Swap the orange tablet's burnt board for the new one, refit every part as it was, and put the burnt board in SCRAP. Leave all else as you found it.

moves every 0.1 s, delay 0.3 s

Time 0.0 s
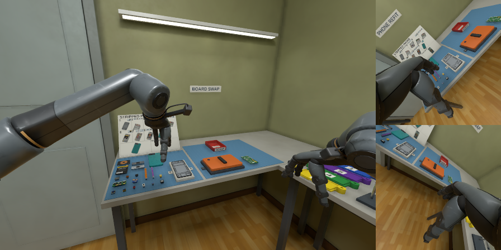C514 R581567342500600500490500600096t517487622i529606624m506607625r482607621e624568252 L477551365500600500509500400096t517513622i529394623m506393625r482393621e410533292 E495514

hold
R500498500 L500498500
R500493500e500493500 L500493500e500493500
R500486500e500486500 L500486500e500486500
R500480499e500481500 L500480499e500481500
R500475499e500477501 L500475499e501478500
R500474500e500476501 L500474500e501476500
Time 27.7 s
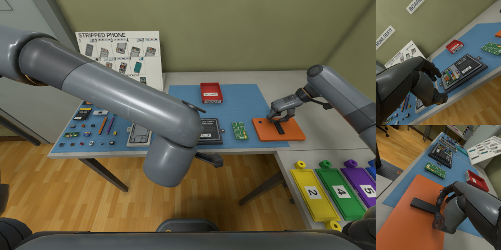C552 R599627360505599490401506513007t517529609i525560610m506545564r486543557e613570278 L494598313501598520503520402044t517483623i526423625m506423624r485422621e416520304 E500552

L508514479481494491500e493508500
L511512477478492489500e492509499
Re501497499 L514510474475490487500e491511499
L518506473473488485500e490511498
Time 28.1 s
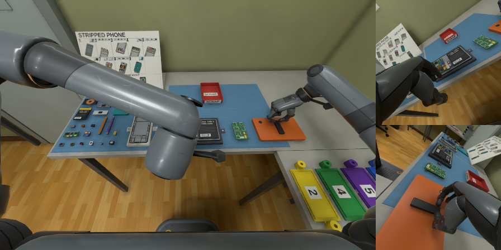C552 R599627360505599490401506513007t517529609i525560610m506545564r486543557e612570278 L496603306510600498510497401044t517483623i526423625m506423624r485422621e414523305 E500552

L523501473471485483500e490514499
L527494475469482481500e489516498
L530486481467479480500e487515496
L533479490466475479500e487517496
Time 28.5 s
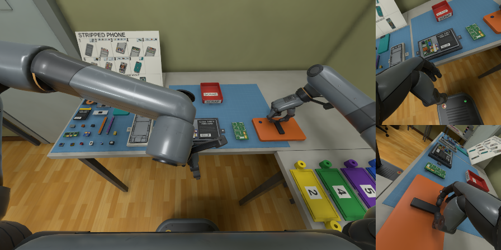C552 R599627360505599490401506513007t517529609i525560610m506545564r486543557e613569278 L504607293533588466521458412044t517483623i526423625m506423624r485422621e411527304 E500552

L536472501465471477500e486519495
L536467516464467476500e486518494
L532465534463463476500e484519493
L525465553463459476500e485520492
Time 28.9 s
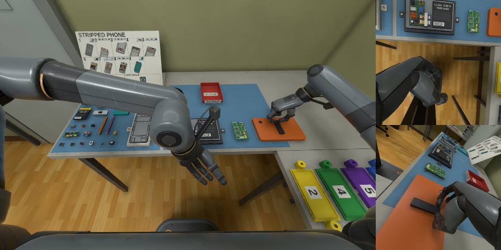C552 R599627360505599490401506513007t517529609i525560610m506545564r486543557e613569278 L519598285570550449525416453044t517483623i526423625m506423624r485422621e407534303 E500552

Rt505519489i499485490 L514470572463456477500e483520491
Re500499500 L499479588463452478500e485521490
L482492601463449480500e485521489
L464504605465448481500e486519489
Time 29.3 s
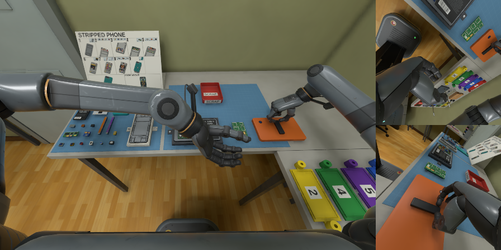C552 R599627360505599490401506513007t517529609i525560610m506545564r486543557e613569278 L533582304599499487501401514044t517483623i526423625m506423624r485422621e401541301 E500552

L451514600468450484500
L445518587472454487500
L448513571478460489500e494508494
L456506555483468493500e496505496
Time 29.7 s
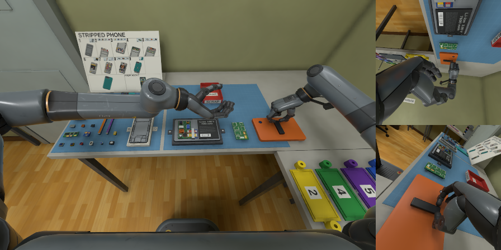C552 R599627360505599490401506513007t517529609i525560610m506545564r486543557e613569278 L522579349577486563450425544044t517483623i526423625m506423624r485422621e395549296 E500552

L463504542485474496500e499501499
L468504532486478498500e502499502
L471508524485481500500e502497502
L474512516483484501500e502497502
